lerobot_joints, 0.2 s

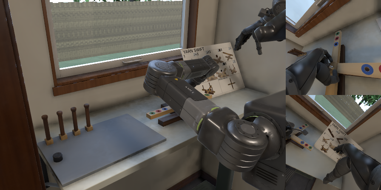R joints 131 62 -73 102 93 -102 37, 439 -311 1183, 0 0 -100, 100 8 0, 96, tips 15 -12 123, 21 106 124, 4 106 125, -13 107 122, -28 104 102. L joints 113 5 -97 87 71 -101 112, 533 -16 948, 0 0 -100, -83 -56 0, 16, tips 17 -25 107, 17 -69 108, 6 -43 73, -10 -40 66, -22 -39 60. Torso joints 205. Base. Camera -246 672 1406, 79 -48 -37, -52 -85 -1
{"right_j1.pos": 131.2, "right_j2.pos": 62.2, "right_j3.pos": -73.5, "right_j4.pos": 102.0, "right_j5.pos": 93.2, "right_j6.pos": -101.9, "right_j7.pos": 36.5, "right_grip.pos": 100, "right_thumb_x.pos": 15.0, "right_thumb_y.pos": -12.0, "right_thumb_z.pos": 123.1, "right_index_x.pos": 21.1, "right_index_y.pos": 105.6, "right_index_z.pos": 124.2, "right_middle_x.pos": 4.0, "right_middle_y.pos": 106.3, "right_middle_z.pos": 125.3, "right_ring_x.pos": -12.5, "right_ring_y.pos": 106.7, "right_ring_z.pos": 121.6, "right_little_x.pos": -28.1, "right_little_y.pos": 104.4, "right_little_z.pos": 102.2, "left_j1.pos": 112.7, "left_j2.pos": 5.4, "left_j3.pos": -96.9, "left_j4.pos": 87.0, "left_j5.pos": 71.3, "left_j6.pos": -100.5, "left_j7.pos": 112.3, "left_grip.pos": 17, "left_thumb_x.pos": 17.1, "left_thumb_y.pos": -24.6, "left_thumb_z.pos": 106.9, "left_index_x.pos": 17.2, "left_index_y.pos": -68.9, "left_index_z.pos": 107.9, "left_middle_x.pos": 6.2, "left_middle_y.pos": -43.2, "left_middle_z.pos": 73.1, "left_ring_x.pos": -10.1, "left_ring_y.pos": -40.2, "left_ring_z.pos": 66.0, "left_little_x.pos": -21.6, "left_little_y.pos": -38.6, "left_little_z.pos": 59.7, "t1.pos": 205.4, "forward.pos": 0.0, "left.pos": 0.0, "turn_left.pos": 0.0}

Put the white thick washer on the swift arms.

{"right_j1.pos": 131.2, "right_j2.pos": 62.2, "right_j3.pos": -73.5, "right_j4.pos": 101.9, "right_j5.pos": 93.2, "right_j6.pos": -101.9, "right_j7.pos": 36.5, "right_grip.pos": 100, "right_thumb_x.pos": 14.9, "right_thumb_y.pos": -12.0, "right_thumb_z.pos": 123.1, "right_index_x.pos": 21.1, "right_index_y.pos": 105.6, "right_index_z.pos": 124.3, "right_middle_x.pos": 3.9, "right_middle_y.pos": 106.3, "right_middle_z.pos": 125.3, "right_ring_x.pos": -12.6, "right_ring_y.pos": 106.7, "right_ring_z.pos": 121.6, "right_little_x.pos": -28.2, "right_little_y.pos": 104.3, "right_little_z.pos": 102.2, "left_j1.pos": 112.6, "left_j2.pos": 5.3, "left_j3.pos": -97.0, "left_j4.pos": 86.9, "left_j5.pos": 71.3, "left_j6.pos": -100.5, "left_j7.pos": 112.3, "left_grip.pos": 25, "left_thumb_x.pos": 16.3, "left_thumb_y.pos": -19.6, "left_thumb_z.pos": 107.0, "left_index_x.pos": 16.7, "left_index_y.pos": -74.2, "left_index_z.pos": 107.4, "left_middle_x.pos": 6.2, "left_middle_y.pos": -43.3, "left_middle_z.pos": 74.3, "left_ring_x.pos": -9.8, "left_ring_y.pos": -40.7, "left_ring_z.pos": 65.7, "left_little_x.pos": -21.5, "left_little_y.pos": -38.7, "left_little_z.pos": 60.2, "t1.pos": 205.4, "forward.pos": 0.0, "left.pos": 0.1, "turn_left.pos": 0.0}
